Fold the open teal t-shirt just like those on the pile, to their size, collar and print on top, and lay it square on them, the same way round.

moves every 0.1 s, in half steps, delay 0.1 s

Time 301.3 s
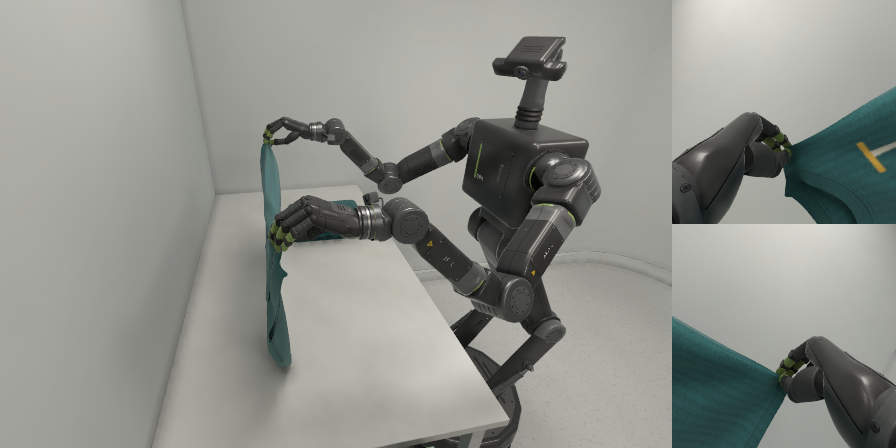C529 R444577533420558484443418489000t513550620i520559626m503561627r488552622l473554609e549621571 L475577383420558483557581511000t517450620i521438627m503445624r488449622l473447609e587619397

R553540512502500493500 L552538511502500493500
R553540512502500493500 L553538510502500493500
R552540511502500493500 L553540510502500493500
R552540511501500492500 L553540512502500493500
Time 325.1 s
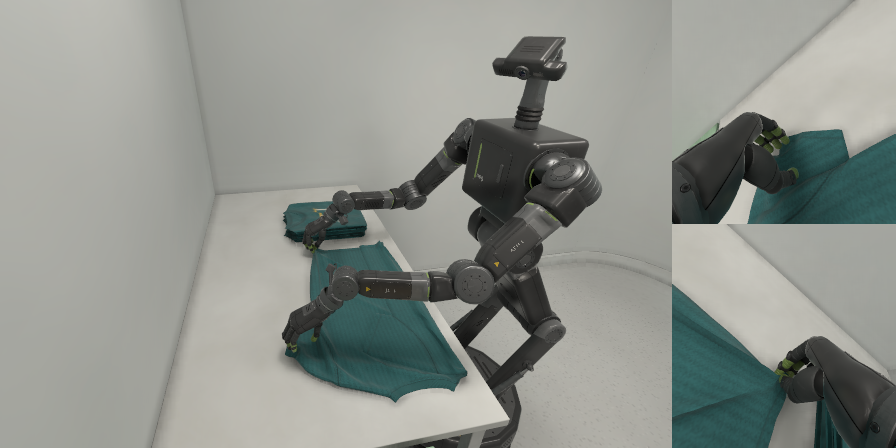C529 R476684541494600499402494480000t512549620i523554625m503558626r488550622l473552609e575642579 L476683425496600499598504520041t515481624i521426625m504425625r487425622l472423610e580630424

L504512505l501493500
L504512505502500499500l500495499
hold
hold
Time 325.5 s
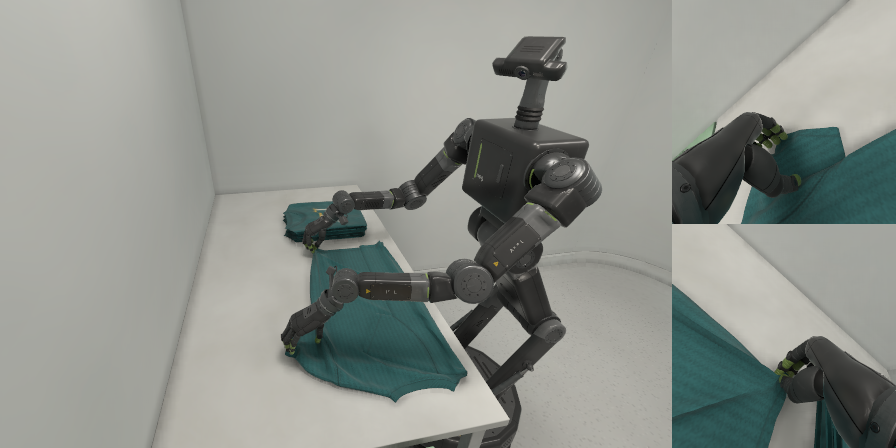C529 R476684541494600499402494480000t512549620i523554625m503558626r488550622l473552609e575642579 L476686426497600500598503520060t515490624i521416625m504416625r487415622l472414609e580630425

Ll500499500
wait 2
L502502499
L502510499
L502516499
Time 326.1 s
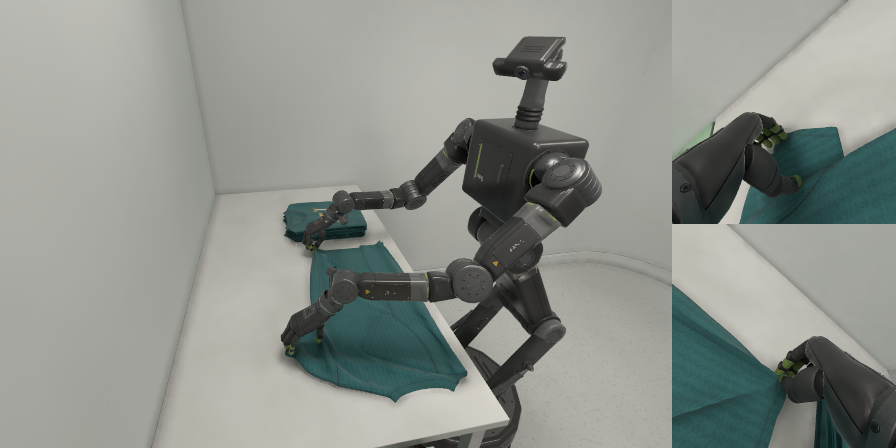C529 R476684541494600499402494480000t512549620i523554625m503558626r488550622l473552609e575642579 L476686426497600500598503520061t515491624i521416625m504415625r487415622l472413609e580630425

L502518499
L502514499
L504512499
hold
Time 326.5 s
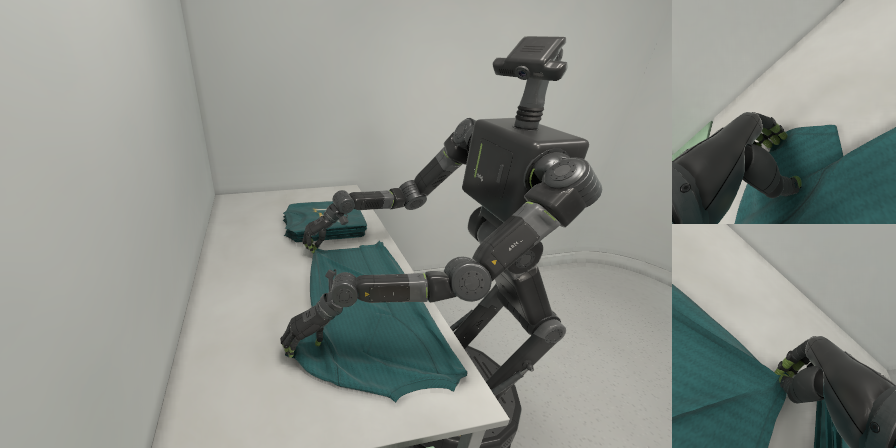C529 R476684542494600499402494480000t512549620i523554625m503558626r488550622l473552609e575642579 L475688426496600500598504520061t514492624i521416625m504416625r487415622l472413609e579629426

Lt501498501m501499501
hold
hold
L506510498
Li500501500m500500501r500503500l500503500
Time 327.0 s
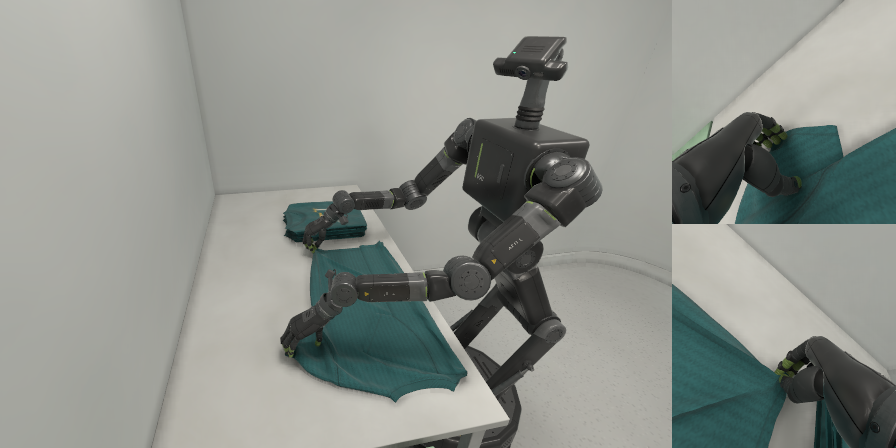C529 R476684541494600499402494480000t512549620i523554625m503558626r488550622l473552609e575642579 L475688426497600500598503520061t514492625i521416625m504416625r487415622l472413609e578629426

Lt501494500i500503500m500502500r500506500l500506500
Lt501489500i500506500m500503500
Lt501488499l500503500
Lt501491499i500504500m500504500r500503500l500503500
L506508498i500504500m500504500r500505500l500505500
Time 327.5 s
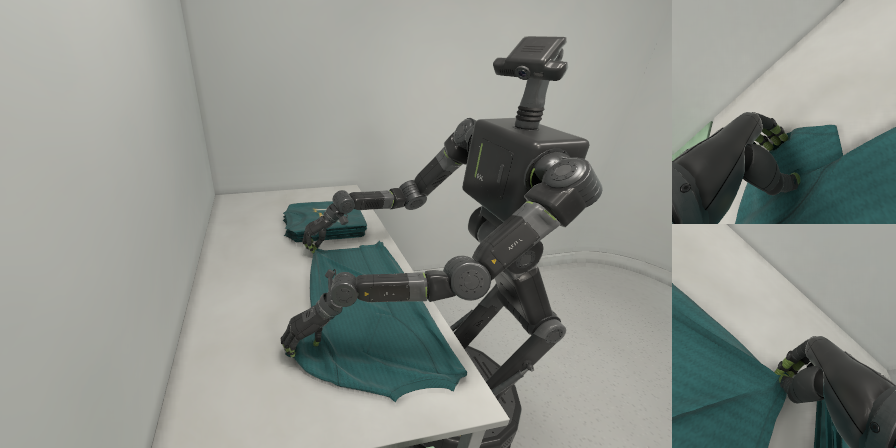C529 R476684541494600499402494480000t512549620i523554625m503558626r488550622l473552609e575642579 L475688426496600500598504520052t515486625i521420625m504418625r487421622l472419609e578629426

Lt500499500m500505500r500506500l500506500
Lr500505500
Lm500503500r500504500l500503500
Li500501500l500502500
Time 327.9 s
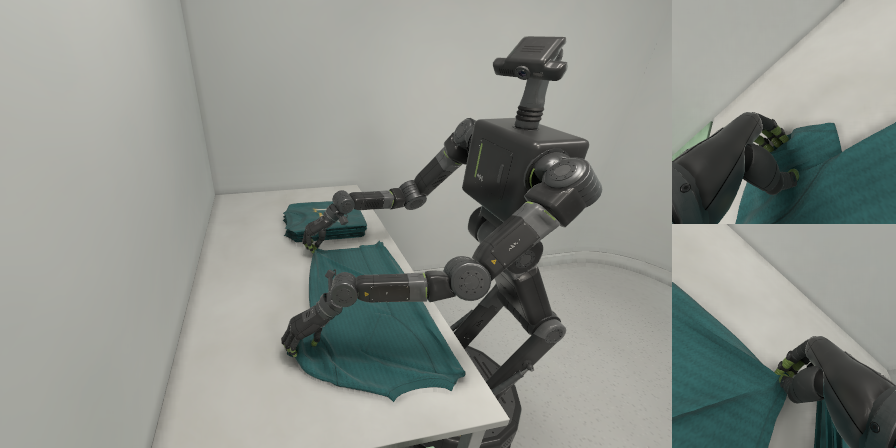C529 R476684541494600499402494480000t512549620i523554625m503558626r488550622l473552609e575642579 L475688426496600500598504520044t515482624i521424625m504423625r487427622l472425609e579629426

Ll500502500
L506508498i500501500m500502501r500501500
hold
Li500501500r500501500
hold
Lt500502500i500498500m500498500r500496500l500497500
Lt500505500i500495500m500495500r500490500l500491500
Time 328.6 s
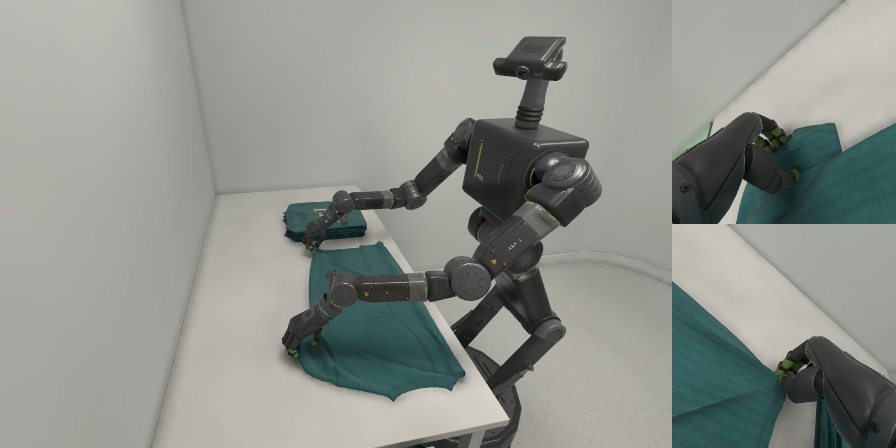C529 R476684542494600499402494480000t512549620i523554625m503558626r488550622l473552609e575642579 L475688426496600500598504520043t515483624i521425625m504425625r487429622l472427609e579629426

Lt500506500i500493500m500493500r500488500l501491500
Lt500506501i500494500m500493501l501493500
Lt500506501i500495500m500494501l500495500
Ll500497500
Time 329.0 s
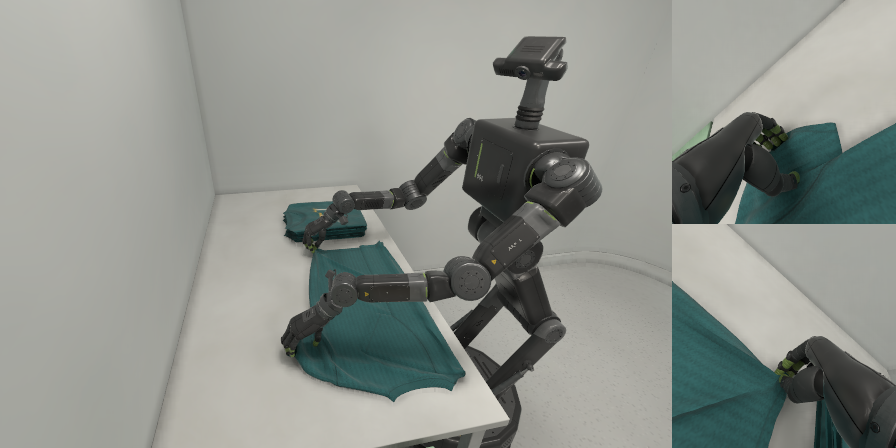C529 R476684542494600499402494480000t512549620i523554625m503558626r488550622l473552609e575642579 L475688426496600500598504520053t515486624i521418625m504419625r487418622l473417609e579629426

L507510499t501505500i500499500
Lt501500500m500499500r500502500l500503500
Lt501493500i500503500m500502500r500505500l500505500
Lt501485499i500507500m500504500
L506510498t502477496i500511499m500506499
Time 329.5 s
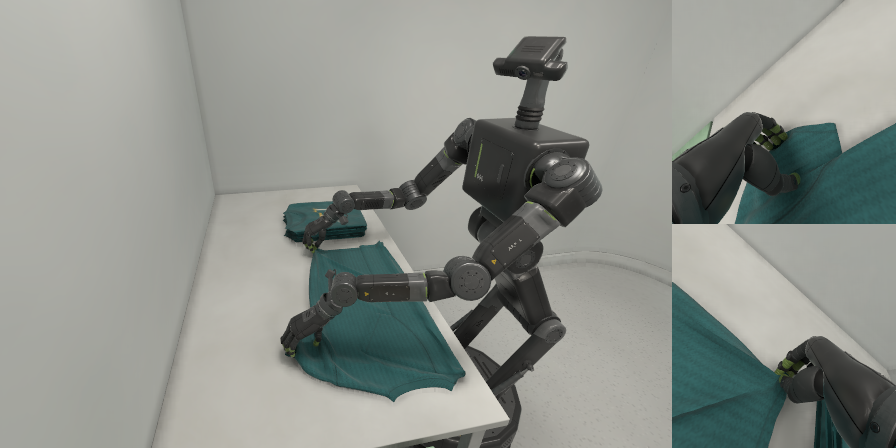C529 R476684542494600499402494480000t512549620i523554625m503558626r488550622l473552609e575642579 L475688426496600500598504520050t515483624i521419625m504418625r487421622l472420609e579629426

Lt502475494i500513498m500508499r500503500l500503500
Lt501486497m500508500r500506500l500506500
L506508498t500497500i500505500
Lt499507503i500499501m500501501r500502500l500502500
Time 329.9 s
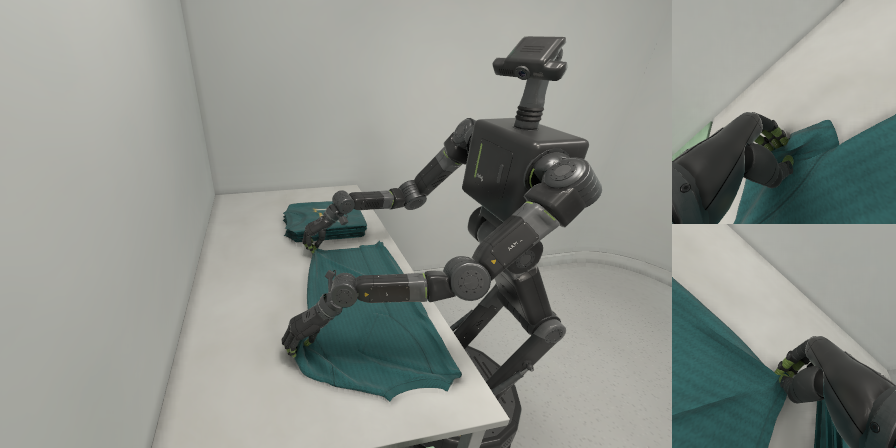C529 R476684541494600499402494480000t512549620i523554625m503558626r488550622l473552609e575642579 L475689426496600500598504520018t516462620i521431624m504427624r487426622l472424609e579629426

L509508498t499516503i500495501m500497501r500497500l500497500
Lt499518503i500493501m500496502r500496500l500496500
Lt499516502i500493501m500496502
L506510498t500514502i500495501
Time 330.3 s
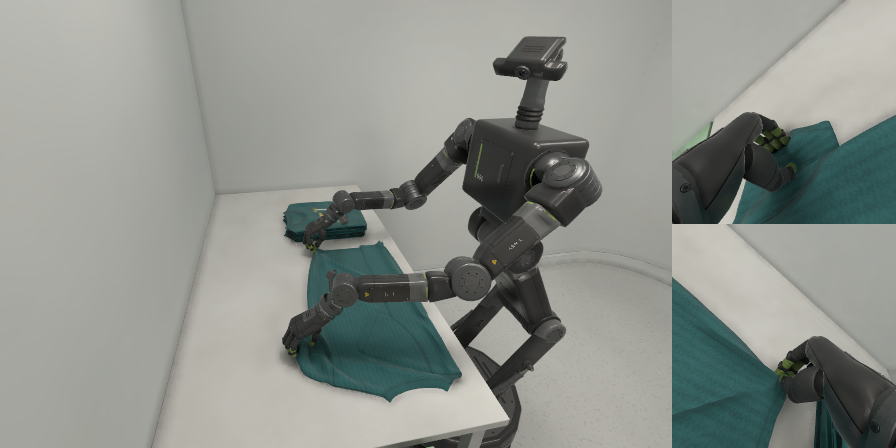C529 R476684542494600499402494480000t512549620i523554625m503558626r488550622l473552609e575642579 L475688426496600500598504520037t515477624i521425625m504426625r487424622l472422609e579629426

Lt500512501i500497500m500496501
Lt500510501i500498500
Lt500501501i500501500m500499501r500503500l500503500
L509512498t501491499i500505499m500502500r500506500l500506500
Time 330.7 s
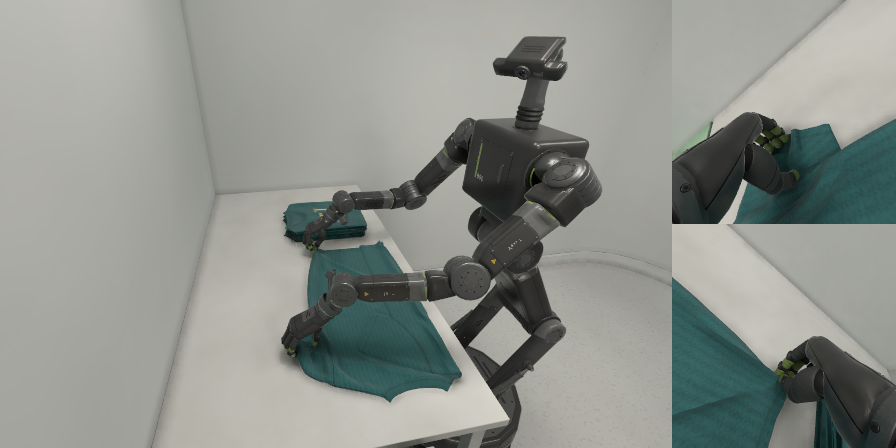C529 R476684542494600499402494480000t512549620i523554625m503558626r488550622l473552609e575642579 L475688426496600500598504520046t515483624i521422626m504424625r487424622l472422609e578629426

L509510498t501483497i500509499m500505499
Lt502477495i500511498m500506499
Lt502481495i500510498m500506499r500502500l500502500
L506508498t501491498m500505500r500504500l500504500
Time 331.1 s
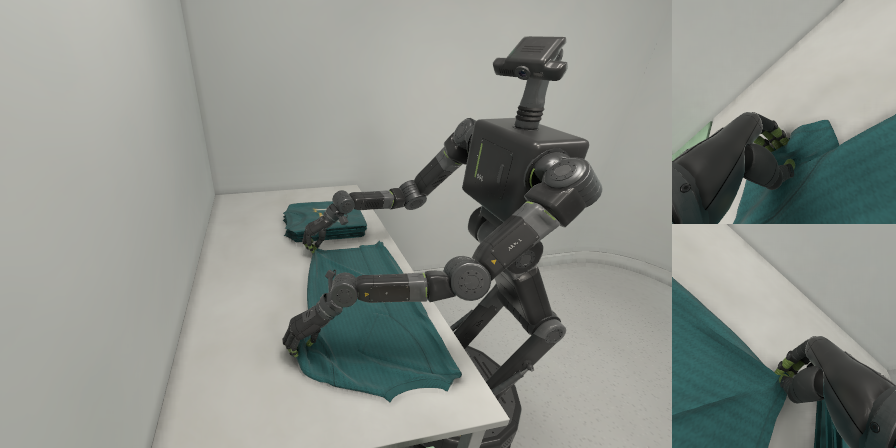C529 R476684541494600499402494480000t512549620i523554625m503558626r488550622l473552609e575642579 L475689426496600500598504520015t516461620i521434624m504430623r487430622l472428609e579629426

Lt500501501i500502500r500505500l500505500
L507508499t499507503i500499501m500501501r500505500l500504500
Lt499508503m500500502l500504500
L506510498t499507502i500498501r500502500
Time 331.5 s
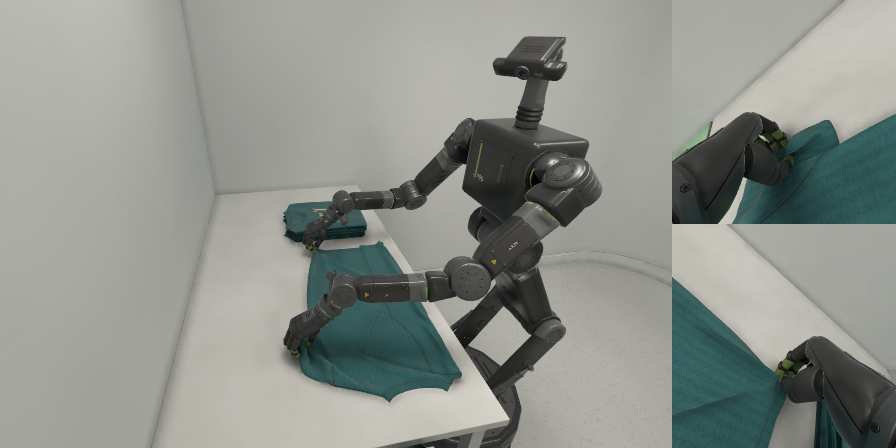C529 R476684541494600499402494480000t512549620i523554625m503558626r488550622l473552609e575642579 L475689426496600499598504520014t516463622i521436624m504433623r487435622l472433609e579629426

hold
Lt499506501i500497501m500498501r500499500l500498500
L509512498t499509502i500496501m500496502r500495500l500494500
Lt499510502i500496501r500493500l500493500
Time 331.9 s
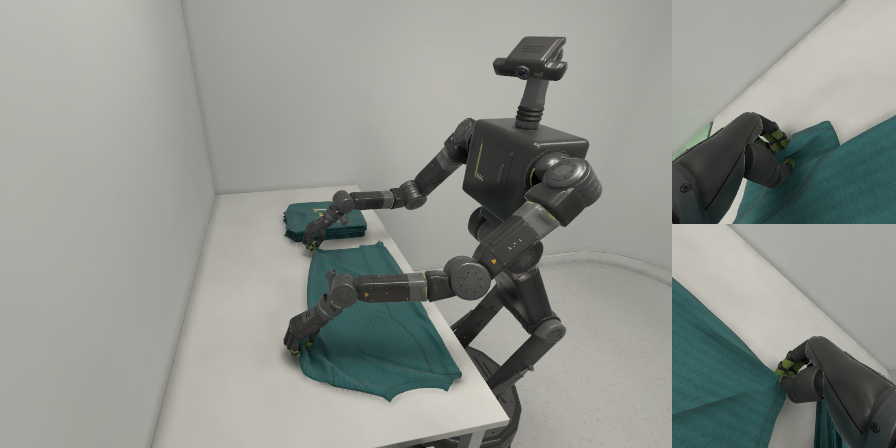C529 R476684542494600499402494480000t512549620i523554625m503558626r488550622l473552609e575642579 L475689426495600500598505520018t516467622i521434625m504434624r487435622l472433609e578629426

Lt500510502i500496501m500495502
L509512498t500510502m499495502
Lt500508502i500499501m499497502r500502500l501501500
L509512498
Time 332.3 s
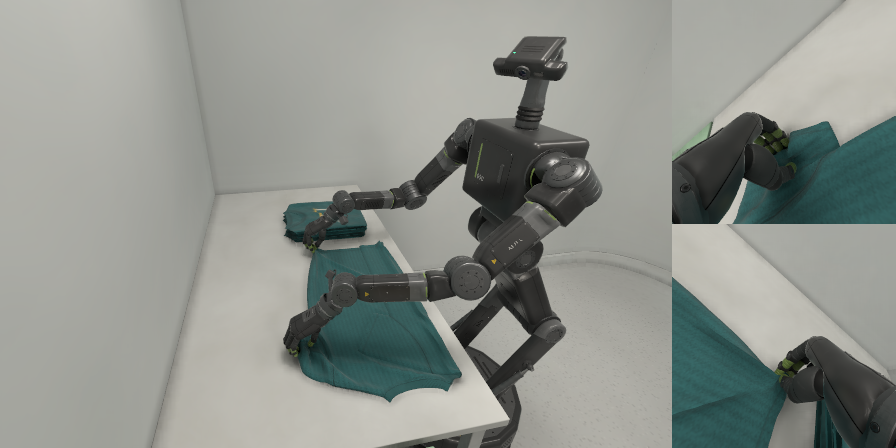C529 R476684542494600499402494480000t512549620i523554625m503558626r488550622l473552609e575642579 L475688426496600500598504520028t515473624i521430626m504432625r487429622l472428609e578629426

L507512496t500501501i500503500m500501501r500504500l500503500
L507512496t501494499i500505499m500501500r500506500l500507500
Lt501485496i500509497m500504499r500506500
L509510498t502482495i500509497m500504498l500505500
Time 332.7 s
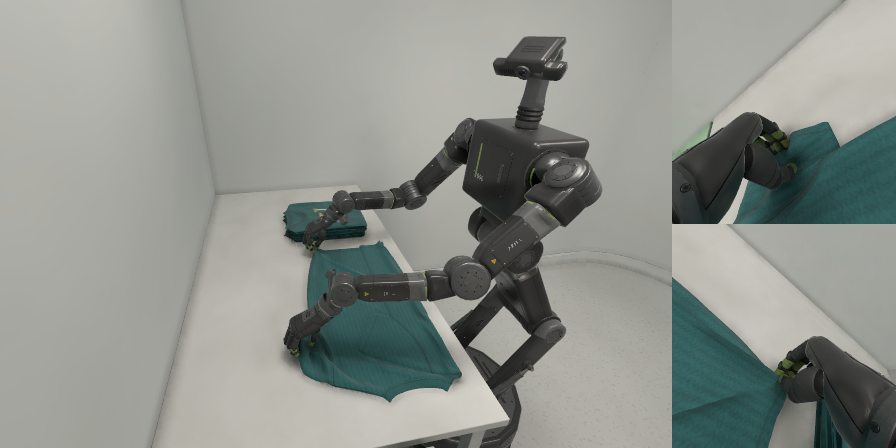C529 R476684542494600499402494480000t512549620i523554625m503558626r488550622l473552609e575642579 L475688426496600500598504520023t515471624i521434625m504433625r487435622l472433609e578629426

Lt502484495i500508498m500504499
Lt501489496i500506499m500503500r500501500
L506508498t500493498r500502500l500502500
Lt500497499r500503500l500502500
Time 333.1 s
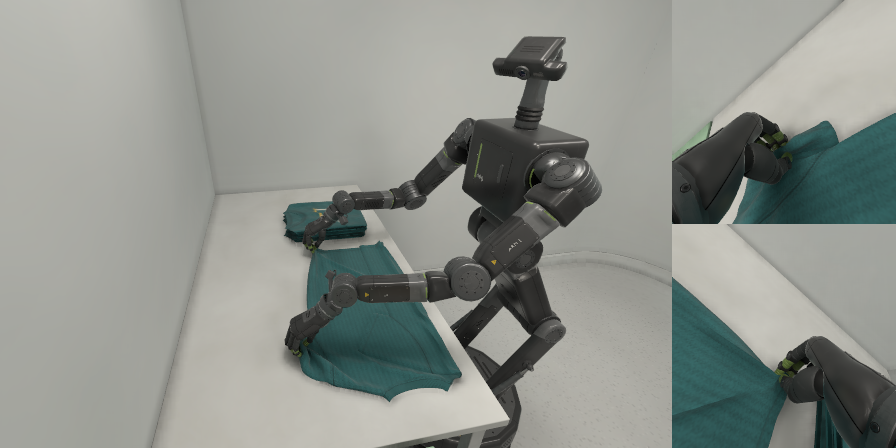C529 R476684541494600499402494480000t512549620i523554625m503558626r488550622l473552609e575642579 L475689426496600500598504520002t516457620i521441624m504438623r487438622l472436609e579629426

Lt500500501i500502500l500503500
L506510498t499503502i500501501m500500502r500502500
Lt500502501i500501500
Li500501500m500500502r500502500l500502500
Lt500498500i500503500m500501501r500502500
Lt500494498i499504499m500502500
Lt501488496i499507498m500503500r500502500
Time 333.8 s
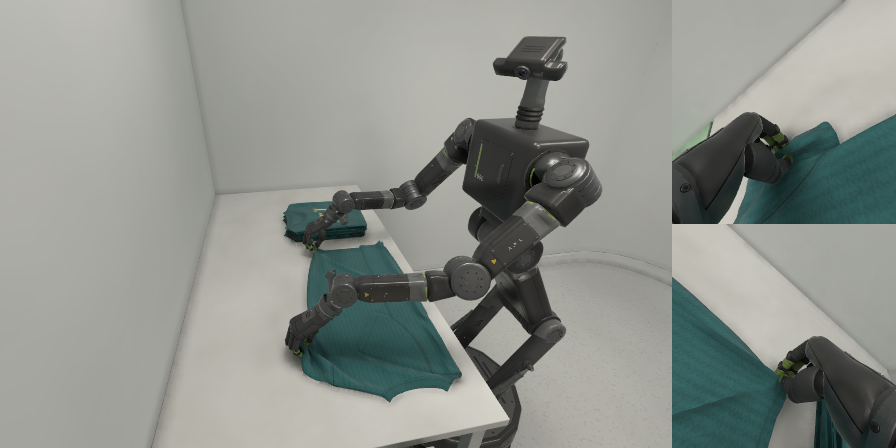C529 R476684542494600499402494480000t512549620i523554625m503558626r488550622l473552609e575642579 L475689426495600500598505520003t516459622i521442625m504440624r487442622l472441609e578629426

Lt502483493i499510496m500505499l500501500
Lt503477488i499514494m501506498
Lt504473485i499517492m501508497r500501499l500502500
Lt504471483i500519491
Lt504470483m500508498r500501500
Li499521491m500508497
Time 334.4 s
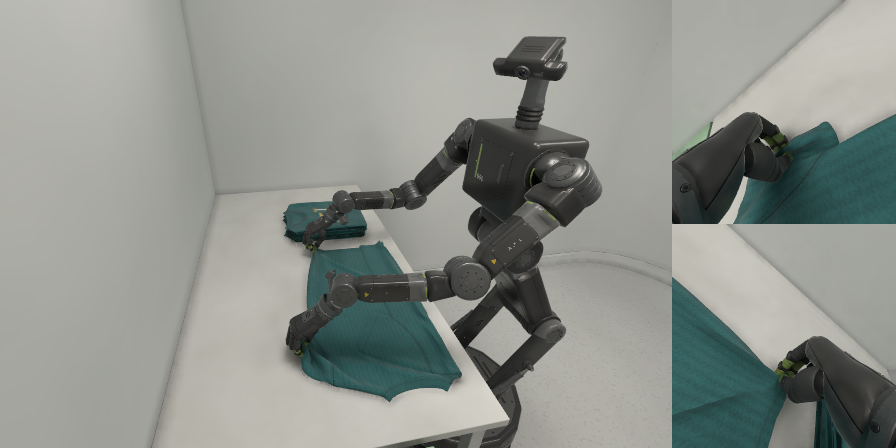C529 R476684542494600499402494480000t512549620i523554625m503558626r488550622l473552609e575642579 L475689426496600500598504520000t517457621i522442625m504443623r487445621l472443609e578629426

Lt503470482m500509497r500502500l501501500
Lt503469482
Ll500502500
L509510498
Lm501509497
Li494521491r500501500
hold
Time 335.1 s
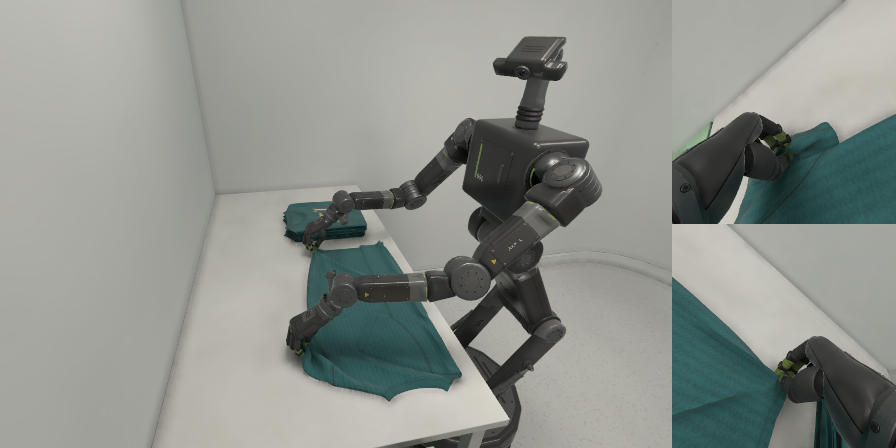C529 R476684541494600499402494480000t512549620i523554625m503558626r488550622l473552609e575642579 L475689426496600500598504520000t517456621i525442625m504443624r487446621l472445609e579629426

hold
Lm500510496r501501500
Lt504469481l500501500
hold
Lr500501500
hold
L509508498
R502496499 L509504498
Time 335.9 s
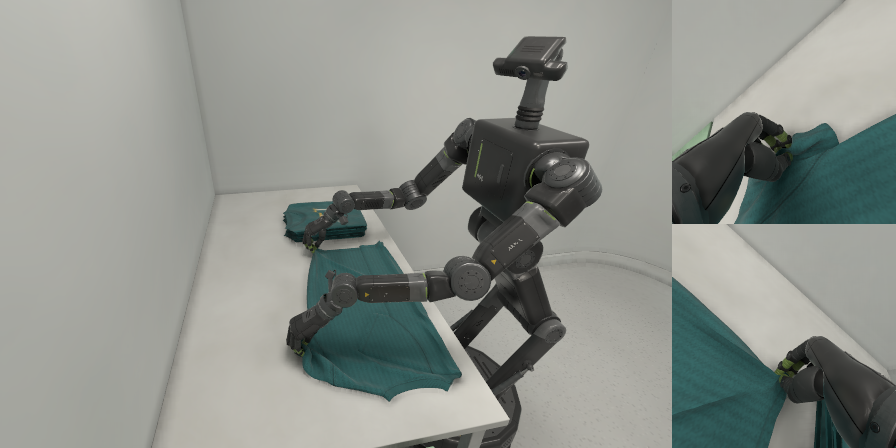C529 R476684542494600499402494480000t512549620i523554625m503558626r488550622l473552609e575642579 L475689426496600500598504520000t517456621i527444625m504444624r488448622l472446609e579629426

L509498498
R502494499500500503500 L509490498499498498500
R503494500 L509482498498498501500
R506494500500500503500 L509474498
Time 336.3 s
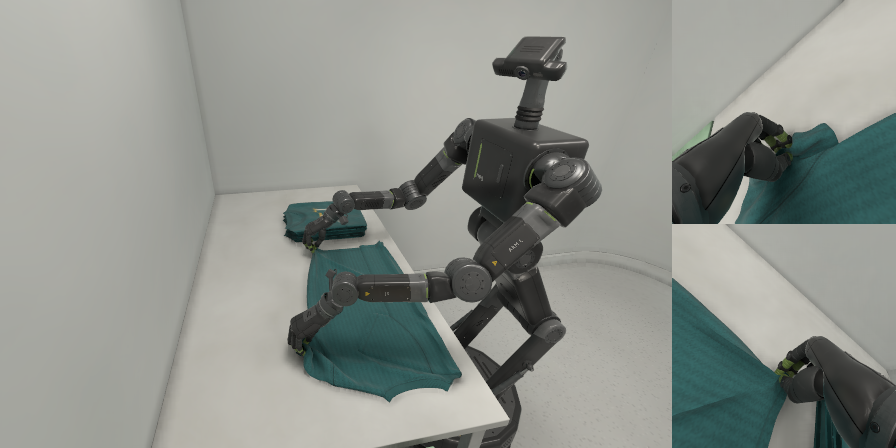C529 R476684541493600499402493480000t512549620i523554625m503558626r488550622l473552609e575642579 L476687426496600499598504520000t516455621i527445625m504444624r488448622l472446609e580630425

R504492499500500503500 L509470498500500503500t504469482
R504490499500500506500 L510466499498500504500
R504490499 L514464498498500504500r500501500
R507492502500500506500 L517462498500500506500t504469481i492519491m500511495
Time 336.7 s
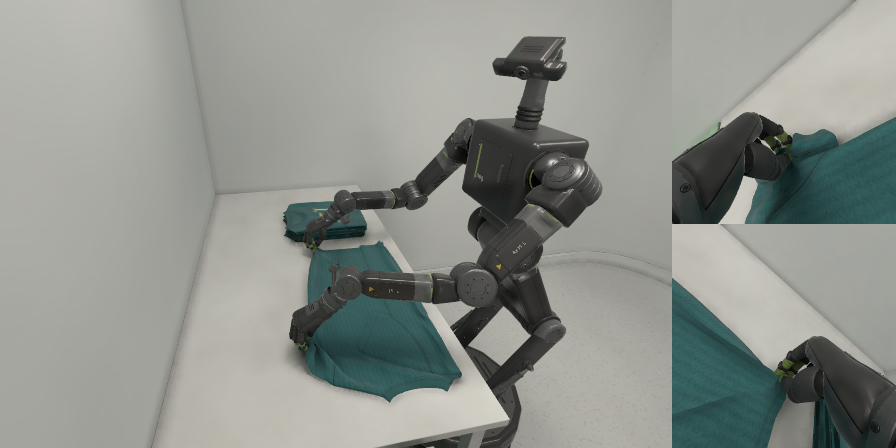C529 R477683541491600498403490480000t512549620i523554625m503558626r488550622l473552609e576642579 L477682426494600498598506520000t516455622i527445625m504444624r488448622l472446609e582632424

R508490501500500506500 L521460500500500506500
R508490501498500507500 L527458503498500507500l500501500e527512474
R510488499498500507500 L532458504498500510500t504468481
R511490501499500508500 L535462504498502510500r500501500
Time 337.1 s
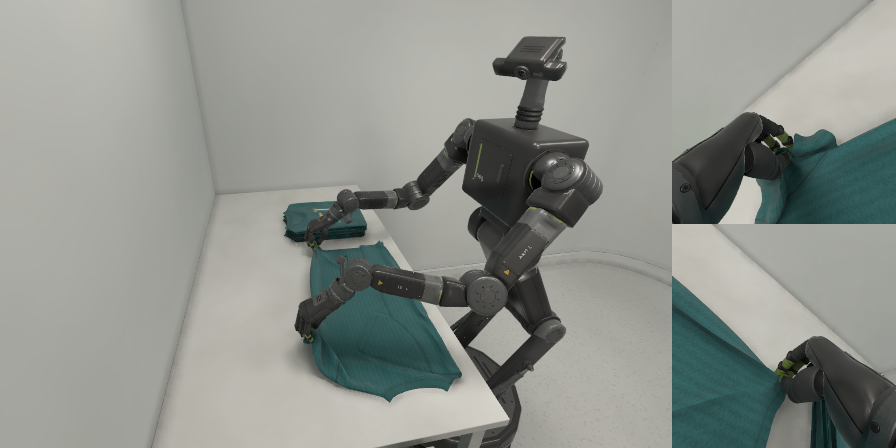C529 R478681542487599497403486480000t512549620i523554625m503558626r488550622l473552609e578643581 L481674426489599497597511520000t515454621i528447624m503444625r488449622l472447609e587635420

R513490502498500510500 L538466504499500508500
R513490502498500510500 L539470506498500510500
R514492504498500510500 L542474506498500510500
R514492501498500510500 L545478506498500510500m502512495
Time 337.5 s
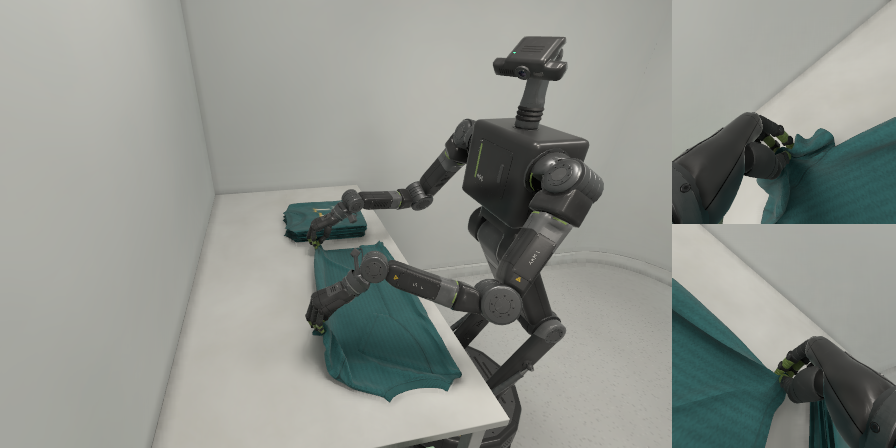C529 R479680542480598496404480480000t512549620i523554625m503558625r488550622l473552609e582644582 L489668427482598496596519520000t515453621i528447624m503443625r488450622l472447609e595639416

R515494503498500510500 L548480506499500511500
R515492503498500510500 L549484508499500511500
R517494504498500510500 L549484508498500510500
R517496504499500511500 L548488509498500510500
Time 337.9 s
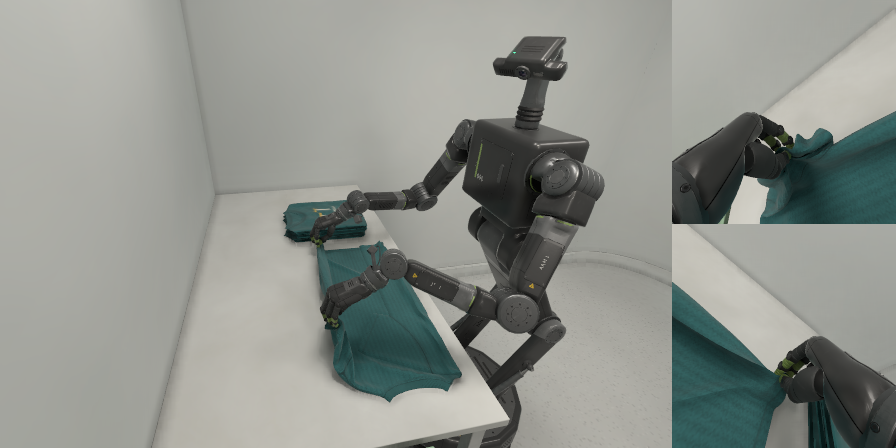C529 R482679543474596495406473480000t512549620i523554625m503558625r488550622l473552609e587646584 L498664429475597495594526520000t515453621i528447624m504443625r488450622l472447609e605643414

R517496501499500511500 L549490508498500510500
R517498501496500511500 L549494508498500510500
R518498503496500511500 L550498509498500510500
R518500503496500511500 L550506509498500510500
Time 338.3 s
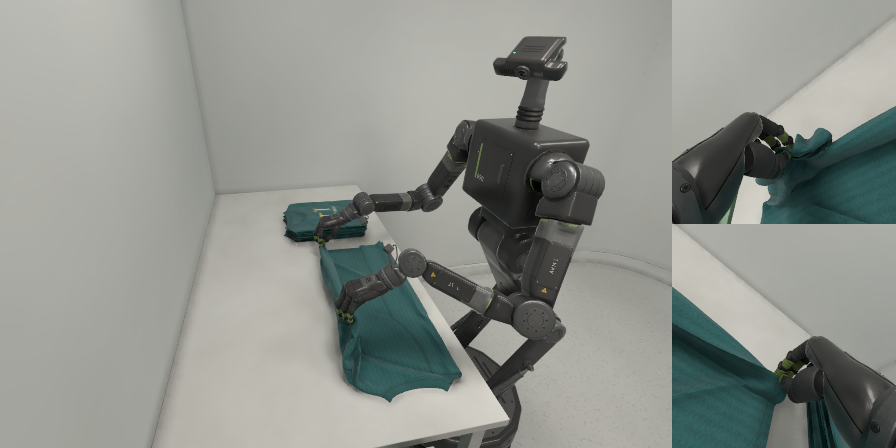C529 R485678543466594493408465481000t512549620i523554625m503558625r488550622l473552609e595647585 L508662431467594493592534519000t515453621i528447624m504442625r488450622l472447609e618648413

R518502503499500511500 L548512509498500510500
R517504504499500511500 L546518511498502510500e560510499
R515504503498500510500 L545522509498500510500e561508500
R515506503498500510500 L543526508498500510500
